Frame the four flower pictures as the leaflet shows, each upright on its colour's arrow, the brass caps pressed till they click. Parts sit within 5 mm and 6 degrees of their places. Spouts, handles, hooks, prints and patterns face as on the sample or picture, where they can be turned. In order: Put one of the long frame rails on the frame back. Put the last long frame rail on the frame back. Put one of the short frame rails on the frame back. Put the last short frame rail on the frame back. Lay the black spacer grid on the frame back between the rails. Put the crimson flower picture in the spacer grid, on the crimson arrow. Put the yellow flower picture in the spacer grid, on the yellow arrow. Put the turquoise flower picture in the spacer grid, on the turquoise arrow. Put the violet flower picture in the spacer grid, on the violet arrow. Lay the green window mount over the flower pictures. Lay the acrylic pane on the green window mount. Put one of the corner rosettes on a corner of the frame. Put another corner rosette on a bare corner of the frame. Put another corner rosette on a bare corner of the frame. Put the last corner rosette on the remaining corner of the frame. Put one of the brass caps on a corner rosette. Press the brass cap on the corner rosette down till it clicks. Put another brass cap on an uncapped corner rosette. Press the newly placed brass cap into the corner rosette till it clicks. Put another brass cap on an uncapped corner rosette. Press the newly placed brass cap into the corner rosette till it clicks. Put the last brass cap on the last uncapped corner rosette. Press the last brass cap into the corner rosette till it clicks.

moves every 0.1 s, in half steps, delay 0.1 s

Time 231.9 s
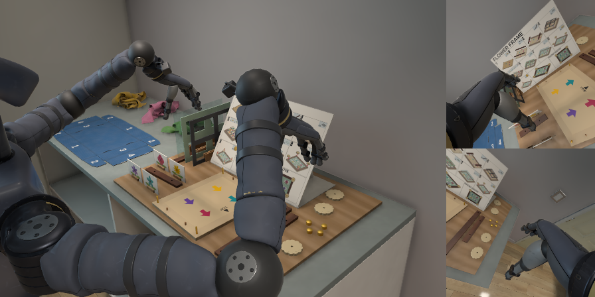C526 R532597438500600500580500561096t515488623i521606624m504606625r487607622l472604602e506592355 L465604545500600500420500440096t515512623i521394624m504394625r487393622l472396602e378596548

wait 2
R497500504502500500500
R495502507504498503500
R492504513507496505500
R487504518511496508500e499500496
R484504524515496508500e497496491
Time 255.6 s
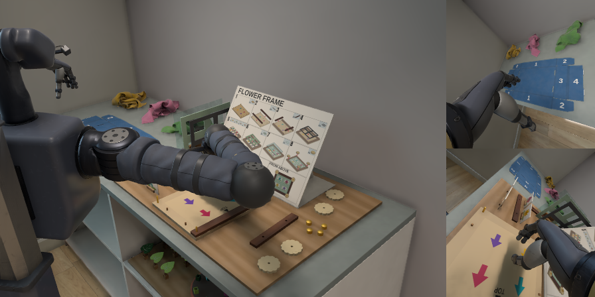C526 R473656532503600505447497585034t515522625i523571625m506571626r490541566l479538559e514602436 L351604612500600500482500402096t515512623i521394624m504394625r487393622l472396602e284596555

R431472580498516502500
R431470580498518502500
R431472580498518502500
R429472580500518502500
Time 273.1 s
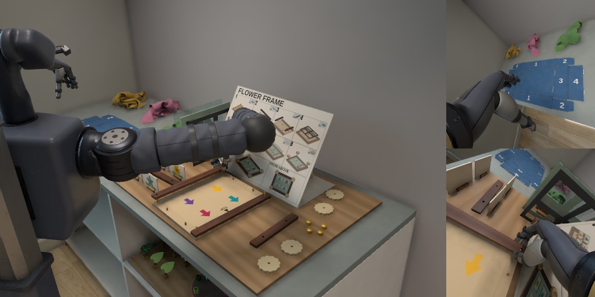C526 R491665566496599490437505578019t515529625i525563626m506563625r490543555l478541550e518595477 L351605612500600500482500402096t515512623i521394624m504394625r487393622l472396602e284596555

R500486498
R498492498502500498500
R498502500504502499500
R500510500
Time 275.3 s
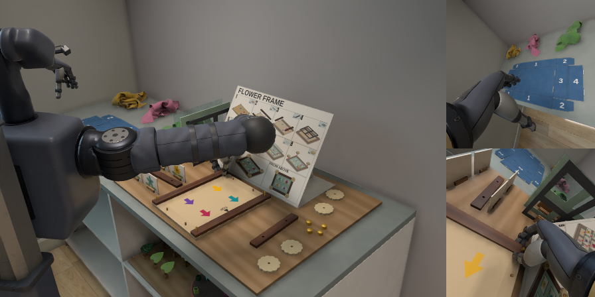C526 R491670565497600492438504578022t514527625i523564626m506564625r490543555l478541550e518596478 L351604612500600500482500402096t515512623i521394624m504394625r487393622l472396602e284596555

Rt500497500i500503500m500503500
Rt500497500i500504500m500504500
Rt501494499i500506500m500506500r500498504l501498502
Rt501495499i501504500m500503500r500499503l501498505
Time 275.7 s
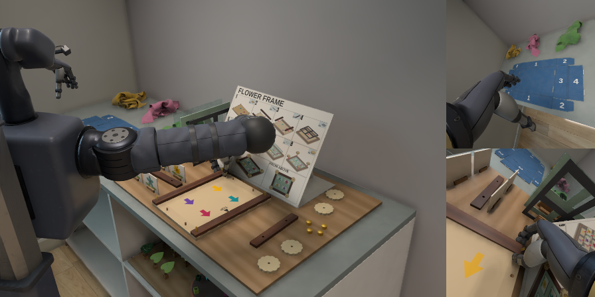C526 R491670565497600492438504578031t514523625i522569626m506569625r490542556l478541551e518596478 L351605612500600500482500402096t515512623i521394624m504394625r487393622l472396602e284596555

Rt501499500m500502500r500498506l500499504
Rl500499506
R500498500t500502500
R500488500r500500502
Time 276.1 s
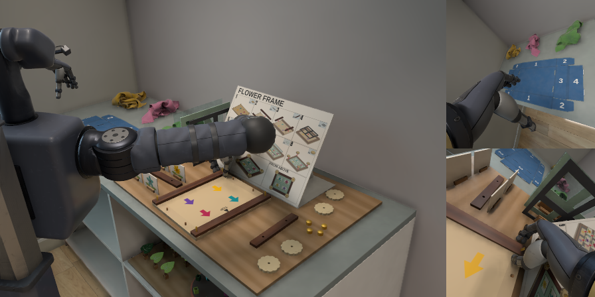C526 R491670565497600492438504578034t515522625i523571626m506571625r490540562l478539558e518596478 L351604612500600500482500402096t515512623i521394624m504394625r487393622l472396602e284596555

R500476498r500500502l501500502
R500460488502498498500r500500502
R506450475r500500502
R522462447502496498500r500500502
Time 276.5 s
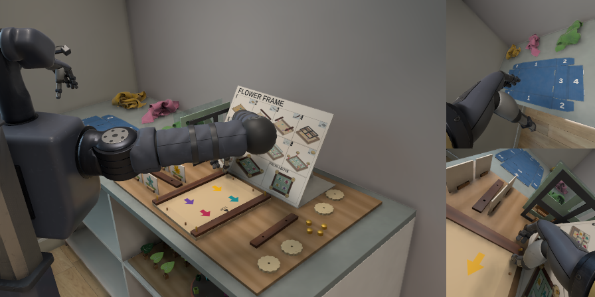C526 R492663563498600493437504578033t515522624i523571626m506571625r490540565l479539560e518595473 L351605612500600500482500402096t515512623i521394624m504394625r487393622l472396602e284596555

R540484421502496500500
R551498407502498500500
R553500405502498500500
R553500407502496498500e486528407
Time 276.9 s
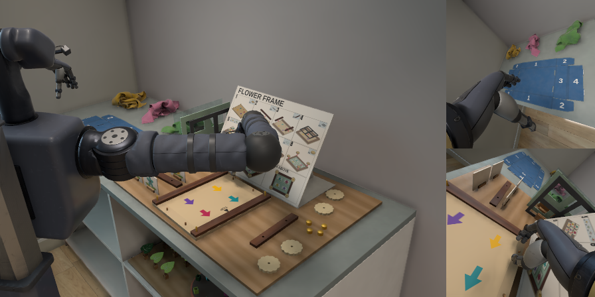C526 R501661545498600495436502576033t515522624i523571626m506571625r490540566l479539560e518599453 L351604612500600500482500402096t515512623i521394624m504394625r487393622l472396602e284596555

R551498409e481534412
R551498409500496500500e477536415
R551500409500496500500
R551502409
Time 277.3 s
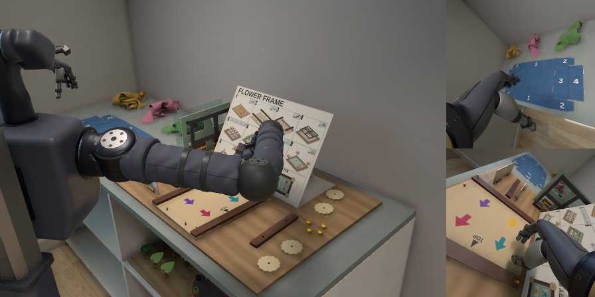C526 R512661525499600497434502575033t515522624i523571626m506571625r490540566l479539560e513607435 L351604612500600500482500402096t515512623i521394624m504394625r487393622l472396602e284596555

R548504410500498498500
R546508414502496498500
R545512418
R543514420500498500500e472516457
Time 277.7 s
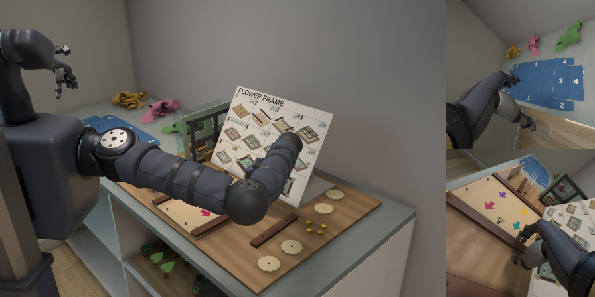C526 R522662507500600498432501573033t515522624i523571626m506571625r490540566l479539560e507610422 L351604612500600500482500402096t515512623i521394624m504394625r487393622l472396602e284596555

R540516421500498500500e473520463
R538518427
R533518432500498500500
R524514449
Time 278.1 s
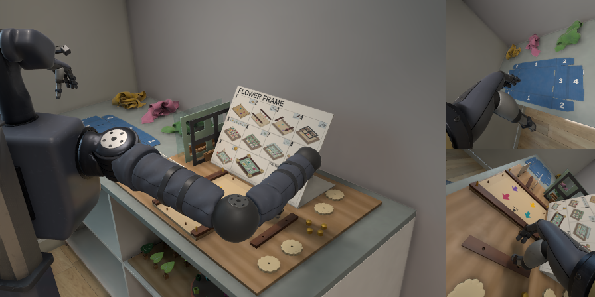C526 R531666489499600499431500572033t515522624i523571626m506571625r490540566l479539560e501613415 L351604612500600500482500402096t515512623i521394624m504394625r487393622l472396602e284596555

R515508468
R508502487500500498500
hold
hold
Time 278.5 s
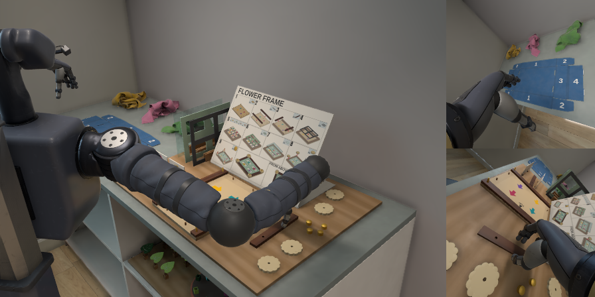C526 R532667486500600499431500572033t515522624i523571626m506571625r490540566l479539560e500614413 L351604612500600500482500402096t515512623i521394624m504394625r487393622l472396602e284596555

hold
R499514504500498500500
R499526508
R499528506
R500524502
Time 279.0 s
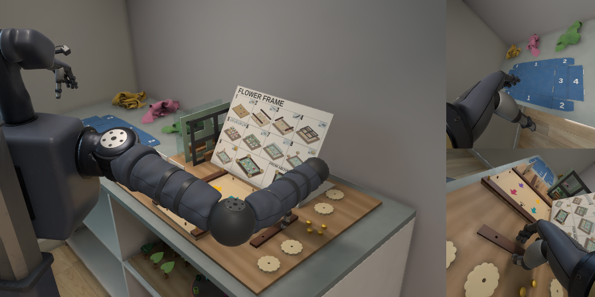C526 R532671488500600499430500572033t515522624i523571626m506571625r490540566l479539560e501614414 L351604612500600500482500402096t515512623i521394624m504394625r487393622l472396602e284596555

R500518500
R500510500
hold
Ri500501500
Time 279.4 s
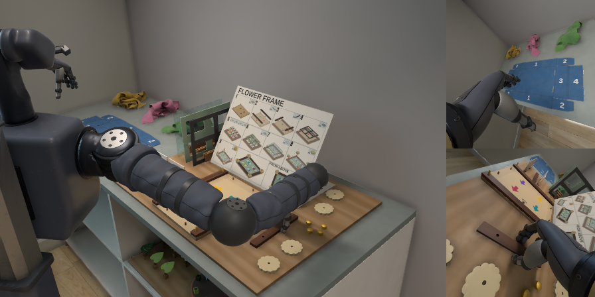C526 R532673488500600500430500572033t515522624i523570625m506571625r490540566l479539560e501614415 L350604612500600500482500402096t515512623i521394624m504394625r487393622l472396602e284596555

Rt500504500i500496500m500496500
Rt500505500i500495500
Rm500496500
Rt500505500i500494500m500496500
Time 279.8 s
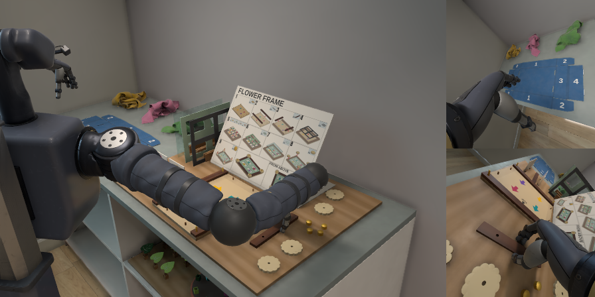C526 R532673488500600500430500572027t515526624i524569626m506567625r490540566l479539560e501614415 L350605612500600500482500402096t515512623i521394624m504394625r487393622l472396602e284596555

R501506496500500500500t500504500i500493499m500496500
Rt499500500i500493499m500498500
Ri500492499m500501500
Rt500504499i499498499m500498499
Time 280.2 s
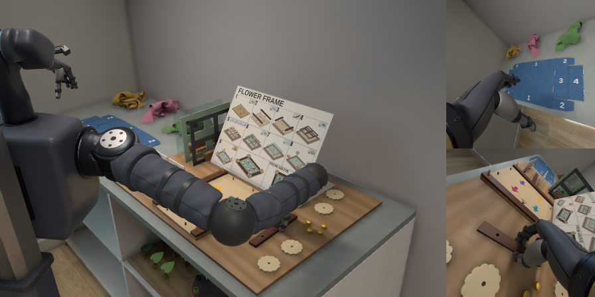C526 R532673488500600500430500572023t515527624i524565626m506566625r490540566l479539560e501614415 L350605612500600500482500402096t515512623i521394624m504394625r487393622l472396602e284596555

Rt501511497i499495498m500494498r500500498l500501498
Rt502518495i498492497m500492497r500500497l501500497
R500504498t502518495i499491498m500492497l501500497
R500496498r500500497l501500497
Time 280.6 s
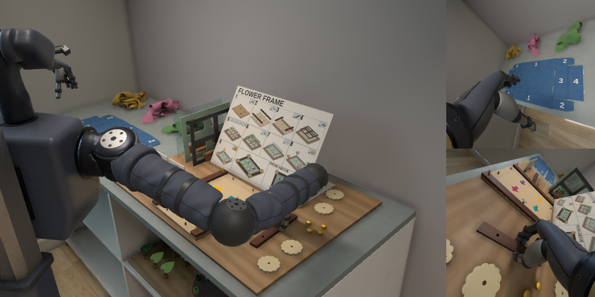C526 R532673488500600500430500572021t515528624i524564625m507565625r491540563l479539557e501614414 L351604612500600500482500402096t515512623i521394624m504394625r487393622l472396602e284596555

R500488500t503517495m499492497r500500497
R497474506500506500500l500500498
R492462511500514500500r499500497l500500498
R489456521500524500500e488504486
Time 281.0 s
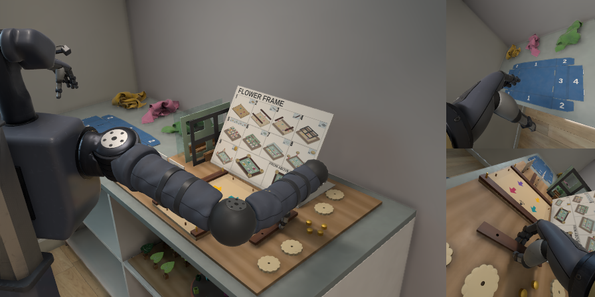C526 R531668489500600500434500575021t515529624i524564626m506565625r490540560l479539554e500613413 L351604612500600500482500402096t515512623i521394624m504394625r487393622l472396602e284596555

R486458528500532500500i498491497r500501497l500501498e488504486
R483460532500538500500
R483462532500538500500
R483460532502538500500r499501499l500501499
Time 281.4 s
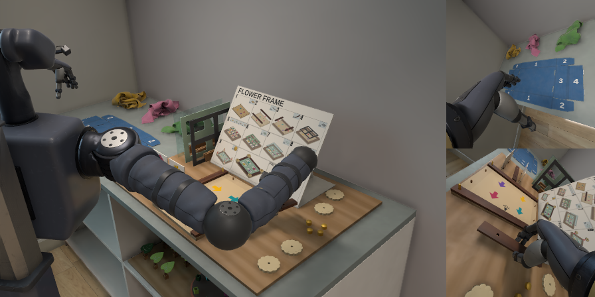C526 R528660495500600499455501589021t515529624i523564625m506564625r490541557l479540552e498613410 L351604612500600500482500402096t515512623i521394624m504394625r487393622l472396602e284596555

R483460532502538500500
R481464533500538500500
R480468537500538502500r500501499l500501499
R479472543500538502500e506488503
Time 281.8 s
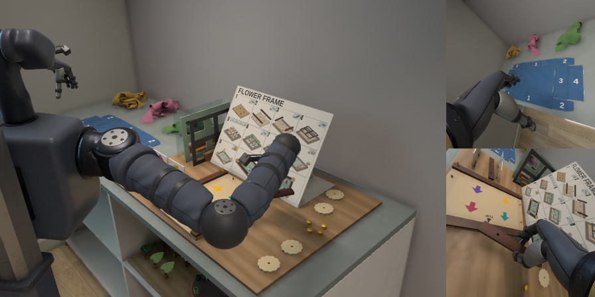C526 R524652502500600500482500598021t515529624i523564625m506564625r490542557l478541551e497610409 L351604612500600500482500402096t515512623i521394624m504394625r487393622l472396602e284596555

R477478547500538500500e509490507
R474486553500538500500
R473492557500540500500
R470498562500540500500
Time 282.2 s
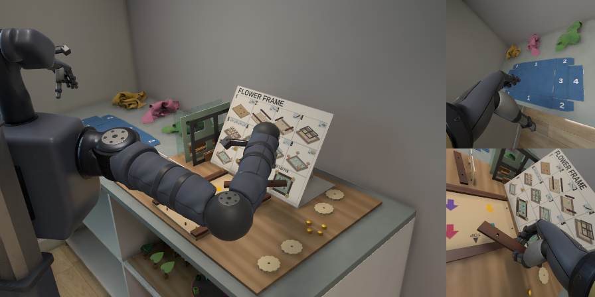C526 R519649513500600500510500599021t515529624i523564625m506564625r490542556l478542551e501606412 L351604612500600500482500402096t515512623i521394624m504394625r487393622l472396602e284596555

R470502566502538500500
R467504568502538500500e538494556
R468506566500540500500
R469506568500540500500
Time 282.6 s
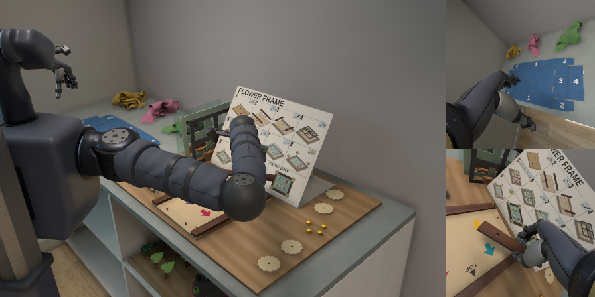C526 R513649528500600500537500593021t515529624i523564625m506564625r490542556l478542551e509604424 L351605612500600500482500402096t515512623i521394624m504394625r487393622l472396602e284596555

R472510566500538500500
R481522560500538500500t501517495r500501500
R490536549500540500500
R504554539502538500500
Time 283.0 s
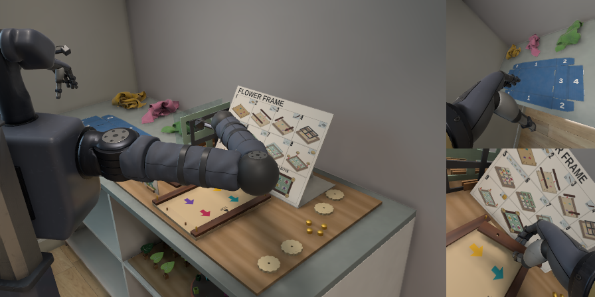C526 R508654540500600500562500579021t515529624i523564625m506564625r490543556l478542551e516601443 L351605612500600500482500402096t515512623i521394624m504394625r487393622l472396602e284596555

R514564528502534500500
R513552518500526500500
R510534512500518500500
R505516505
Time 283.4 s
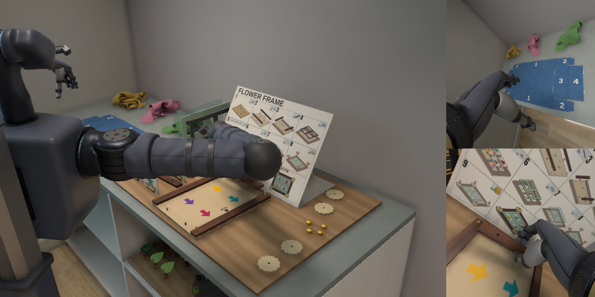C526 R511665545500600500576500565021t515529624i523564625m506564625r490543556l478542551e518600453 L351605612500600500482500402096t515512623i521394624m504394625r487393622l472396602e284596555

hold
hold
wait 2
R500502498
R501504496500502500500
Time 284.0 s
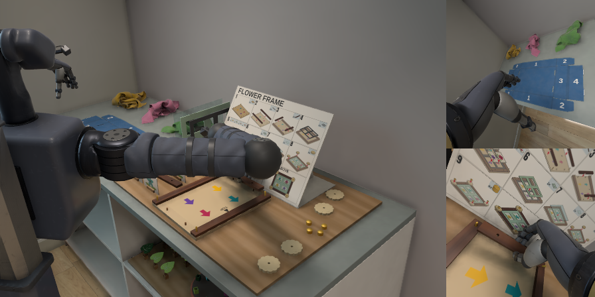C526 R511666545500600500576500564021t515529624i523564625m506564625r490543556l478542551e518600454 L351605612500600500482500402096t515512623i521394624m504394625r487393622l472396602e284596555

R503508494
R503512494
R503512494
R500512498
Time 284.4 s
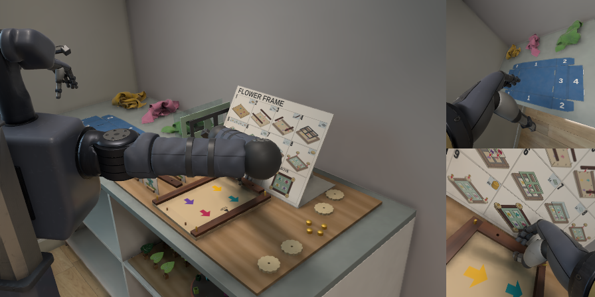C526 R512668544500600500577500564021t515529624i523564625m506564625r490543556l478542551e518600453 L351604612500600500482500402096t515512623i521394624m504394625r487393622l472396602e284596555

R500508500
R500506500
hold
hold
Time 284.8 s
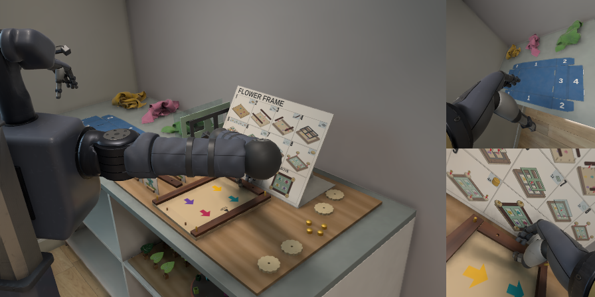C526 R512669544500600500577500564021t515529624i523564625m506564625r490543556l478542551e518600453 L351604612500600500482500402096t515512623i521394624m504394625r487393622l472396602e284596555

hold
R500496500
R500492500
R500488500
R500488500498502500500
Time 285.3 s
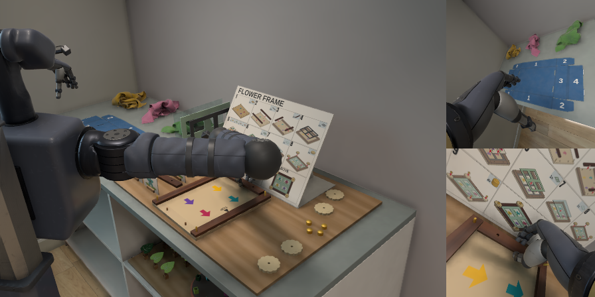C526 R512668544500600500577500564021t515529624i523564625m506564625r490543556l478542551e518600453 L351604612500600500482500402096t515512623i521394624m504394625r487393622l472396602e284596555

R500496500494504497500
R500504500493506495500
R500510502
R500510500
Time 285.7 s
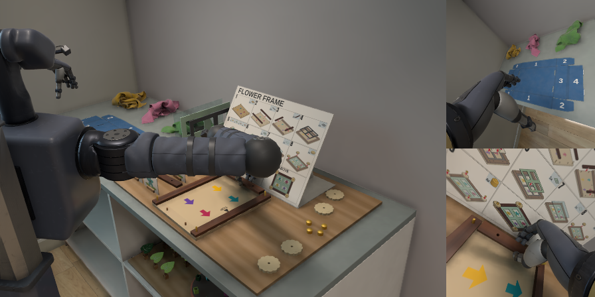C526 R512668544502600497579500561021t514528624i523564625m506565625r490543556l478542551e519600456 L351605612500600500482500402096t515512623i521394624m504394625r487393622l472396602e284596555

R500508498
R500506498
hold
hold
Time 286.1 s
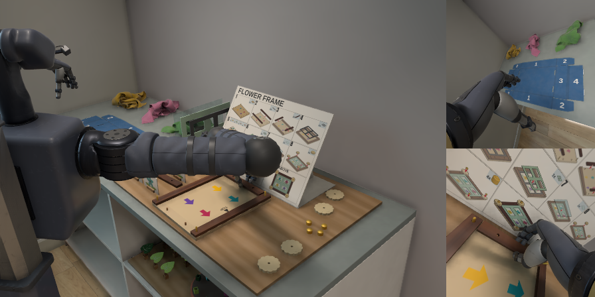C526 R512670544502600497579500561021t515528624i523564625m506565625r490543556l478542551e519600456 L351605612500600500482500402096t515512623i521394624m504394625r487393622l472396602e284596555

hold
R500504500
R500506500t501513497i500494499m500494498
Rt500504499i500498499m500498499
R500502500t500499500i500501500m500501500
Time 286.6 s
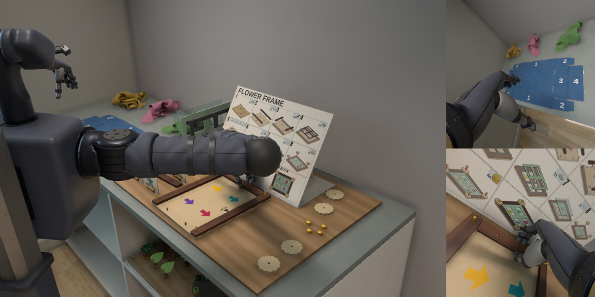C526 R512670544502600497579500561022t514528624i524565625m506565625r490543556l478542551e519600457 L351604612500600500482500402096t515512623i521394624m504394625r487393622l472396602e284596555

Rt500498500i499502500m500502500
Rt500497500i499503500m500503500
Rt500496500i500504500m500504500
Rt500496500
Rt500495500
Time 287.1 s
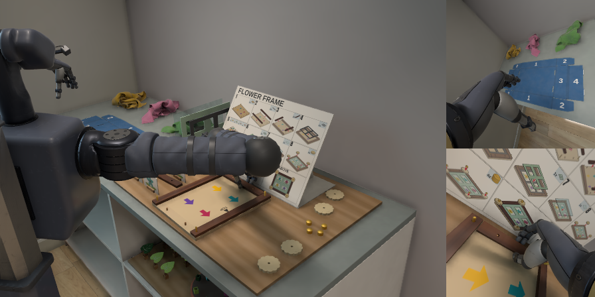C526 R512670544502600497579500561028t514526624i523569625m506569625r490543556l478542551e519600457 L351604612500600500482500402096t515512623i521394624m504394625r487393622l472396602e284596555

R500500498
R500490498
R498478500t501497501
R494468501500492500500t501500501i500501500r500499502l500499501
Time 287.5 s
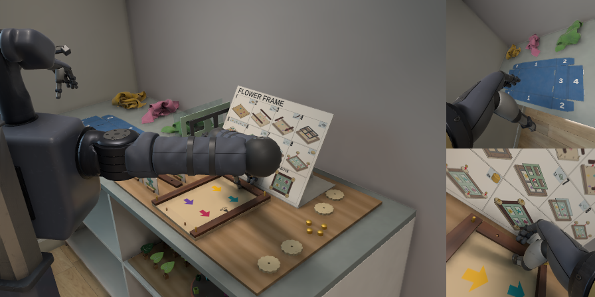C526 R512668544502600496579500561033t514521624i524570625m506570625r490543556l478542551e518600456 L351605612500600500482500402096t515512623i521394624m504394625r487393622l472396602e284596555

R488468500500484500500r500500504l501498505
R482476499500474500500t500502500r500499505l500499504
R476486500500464500500m500501500r500499503l501498504
R473490502500460502500r500497504l501498503
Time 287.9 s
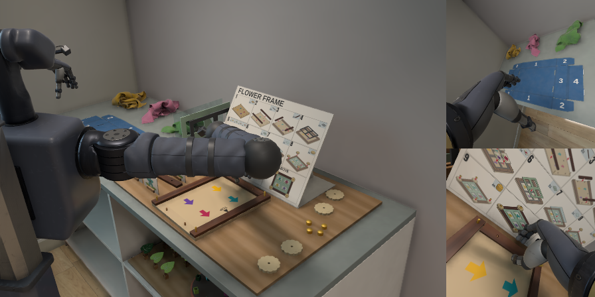C526 R508663544503600497567500575033t515523624i524571625m506571625r490542561l478540555e518600452 L351604612500600500482500402096t515512623i521394624m504394625r487393622l472396602e284596555

R474492500500462502500l501499503
R472492500500462502500r500499503
R472492500500462502500r500500502
R474492500500460500500l500500501
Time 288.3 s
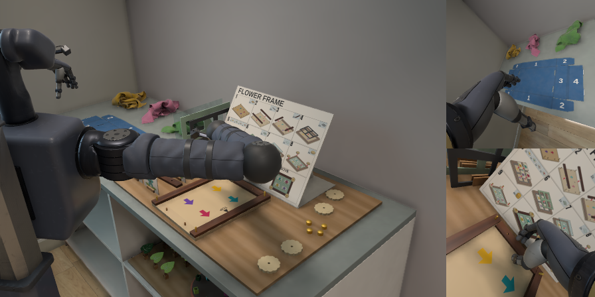C526 R503662544503600497546502589033t515523624i524571625m506571625r490540565l479539558e517600448 L351604612500600500482500402096t515512623i521394624m504394625r487393622l472396602e284596555

R474492500500460500500
R472492500500462502500
R472492500500462502500
R474492500498462502500
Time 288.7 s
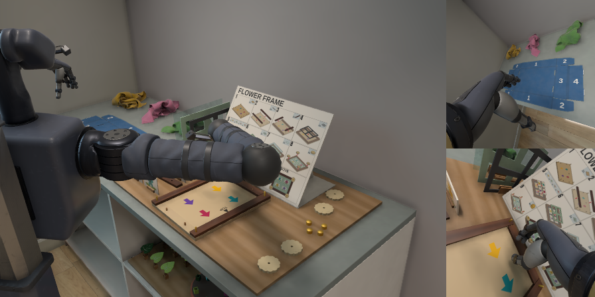C526 R497660544503600497519502598033t515523624i524571625m506571625r490540565l479539559e517600445 L351604612500600500482500402096t515512623i521394624m504394625r487393622l472396602e284596555

R474492500498462500500
R474490500500462500500
R474490500500460502500
R474492500498460502500
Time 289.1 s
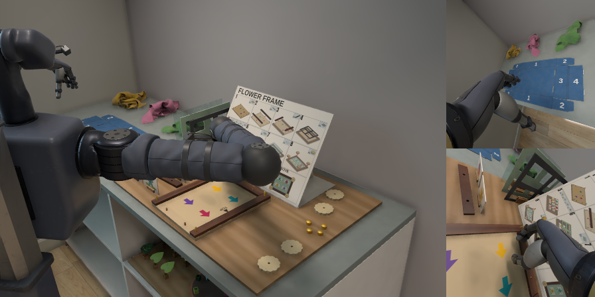C526 R491658544504600498490503599033t515523624i524571625m506571625r490540565l479539559e517599446 L351605612500600500482500402096t515512623i521394624m504394625r487393622l472396602e284596555

R472492500498462500500
R471492502500462500500
R471492502500462500500
R467492501498460500500
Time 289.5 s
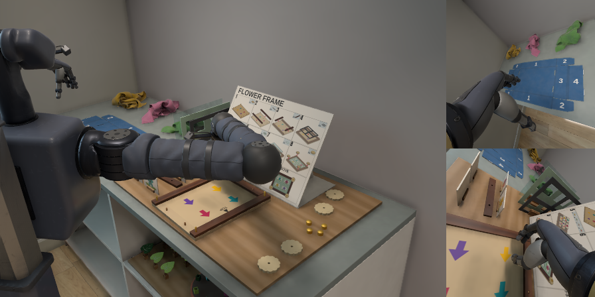C526 R485656544504600498463504593033t515523624i524571625m506571625r490540565l479539559e518599449 L351605612500600500482500402096t515512623i521394624m504394625r487393622l472396602e284596555

R463494502498460500500
R456494507500462502500
R452496509498462502500
R446498510498462500500
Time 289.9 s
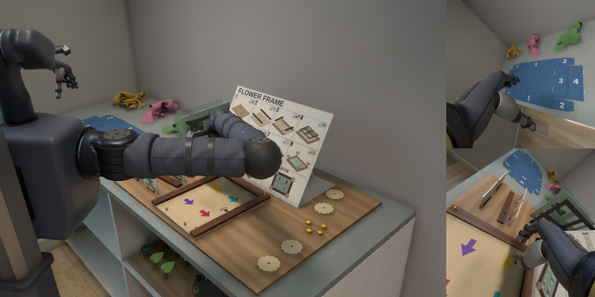C526 R477655545504600498438504578033t515523624i524571625m506571625r490540565l479539559e519599456 L351604612500600500482500402096t515512623i521394624m504394625r487393622l472396602e284596555

R441498513500462500500
R437498515500460500500
R433498516498460500500
R433500516498462500500
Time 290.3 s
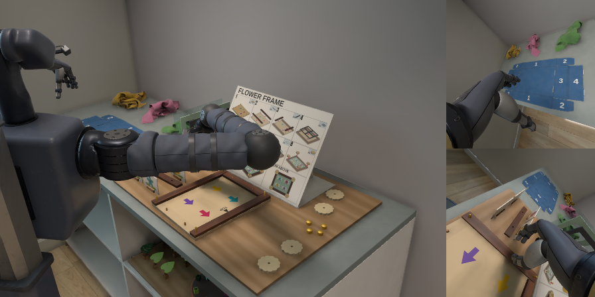C526 R464655548505600499418505557033t515523624i524571625m506571625r490540565l479539559e519600469 L351604612500600500482500402096t515512623i521394624m504394625r487393622l472396602e284596555

R434500518500462500500
R436500519500462500500
R440500521500462500500
R448502522500462498500
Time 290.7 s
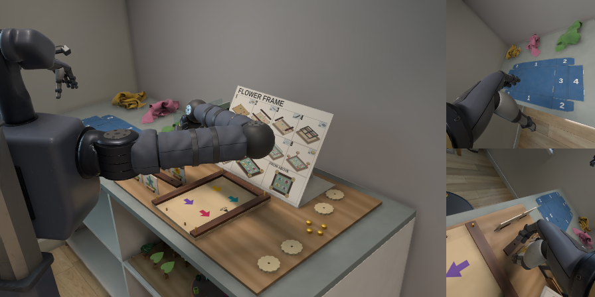C526 R451655552506600500405506531033t515523624i524571625m506571625r490540565l479539559e516601485 L351604612500600500482500402096t515512623i521394624m504394625r487393622l472396602e284596555

R454504525498462498500
R459504530498462500500
R463504533500462500500
R469504534500462500500
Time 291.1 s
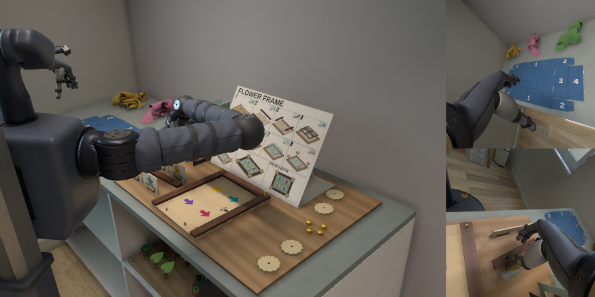C526 R441656558507600500400507503033t515523624i524571625m506571625r490540565l479539559e510603501 L351604612500600500482500402096t515512623i521394624m504394625r487393622l472396602e284596555

R472506536500462500500
R474506536500462498500
R474506536500462498500
R474506536500462498500e452452563
